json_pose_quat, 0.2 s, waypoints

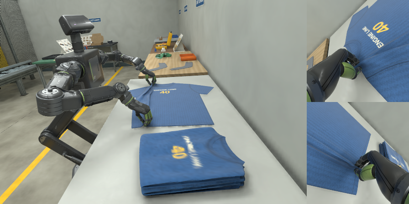R 423 -308 18, 2 -1 -100, 100 -1 2, 0, tips 17 44 121, 22 60 126, 4 59 125, -12 53 122, -28 54 110. L 427 305 17, 1 0 -100, -100 1 -1, 0, tips 17 -44 121, 20 -60 126, 4 -57 124, -12 -54 122, -28 -55 109. Base. Camera 542 -1119 503, -7 91 -41, 100 4 -8
{"right": {"position": [0.423, -0.308, 0.018], "rotation": [0.009, 0.710, 0.704, 0.004], "gripper": 0.000, "thumb": [0.017, 0.044, 0.121], "index": [0.022, 0.060, 0.126], "middle": [0.004, 0.059, 0.125], "ring": [-0.012, 0.053, 0.122], "little": [-0.028, 0.054, 0.110]}, "left": {"position": [0.427, 0.305, 0.017], "rotation": [0.001, -0.704, 0.710, -0.002], "gripper": 0.000, "thumb": [0.017, -0.044, 0.121], "index": [0.020, -0.060, 0.126], "middle": [0.004, -0.057, 0.124], "ring": [-0.012, -0.054, 0.122], "little": [-0.028, -0.055, 0.109]}, "base": [0.000, 0.000, 0.000]}

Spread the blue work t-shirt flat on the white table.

{"right": {"position": [0.426, -0.307, 0.030], "thumb": [0.019, 0.068, 0.109], "index": [0.020, 0.040, 0.118], "middle": [0.004, 0.048, 0.121]}, "left": {"position": [0.429, 0.305, 0.028], "rotation": [-0.001, -0.707, 0.707, 0.001], "thumb": [0.019, -0.067, 0.109], "index": [0.020, -0.040, 0.118], "middle": [0.005, -0.050, 0.121], "ring": [-0.012, -0.054, 0.121]}}
